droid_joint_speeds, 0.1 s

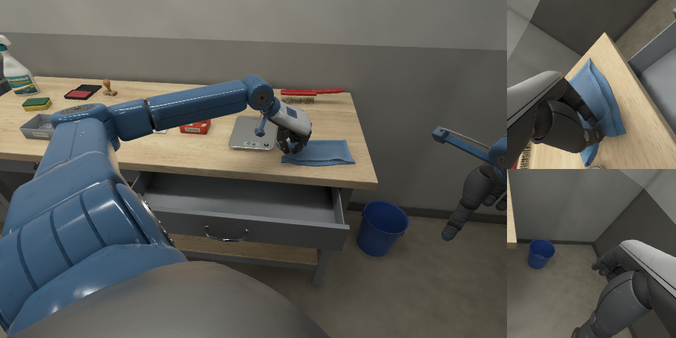R joints 80 18 -78 108 46 -98 82, 699 83 1038, 0 0 -100, 100 0 0, 136, tips 21 -16 175, 30 148 177, 6 149 178, -18 150 173, -40 147 146. L joints 9 75 -12 102 77 -50 -28, 686 596 905, 16 21 -96, -81 59 -1, 0, tips 20 -53 178, 22 -82 179, 9 -62 105, -14 -57 93, -31 -55 85. Torso joints 377. Camera 109 70 1498, 46 59 -67, 79 -62 0

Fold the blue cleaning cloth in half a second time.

[0.00, 0.00, 0.00, 0.00, 0.00, 0.00, 0.00, 0.00, 0.000, 0.000, 0.000, 0.000, 0.000, 0.000, 0.000, 0.000, 0.000, 0.000, 0.000, 0.000, 0.000, 0.000, 0.000, 0.00, 0.00, 0.00, 0.00, 0.00, 0.00, 0.00, 1.00, 0.000, 0.027, 0.001, 0.001, 0.022, -0.008, 0.000, 0.000, 0.000, 0.000, 0.000, 0.000, 0.000, 0.000, 0.000, 0.000]
